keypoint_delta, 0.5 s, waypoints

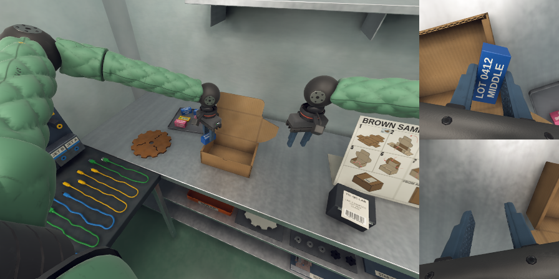R 321 454 462, 0 100 0, -100 0 -5, 40. L -6 532 586, 0 100 0, -65 0 76, 30. Base. Camera 658, 0 69 73, 100 0 0

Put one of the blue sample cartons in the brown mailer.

R502500499500501501500501501 L669501446491501479510500521 B500500500
